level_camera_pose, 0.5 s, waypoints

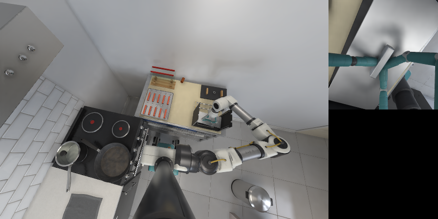R 392 1002 274, 0 99 -15, -24 -14 -96, 6, tips 0 -17 165, 4 3 167, -5 3 166. Camera 1044, -1 93 36, 100 1 0
R598750319500599485476486404006t500500500i500500500m500500500

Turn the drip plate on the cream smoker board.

R598752318500599486476486404013t500495501i504502500m496502500
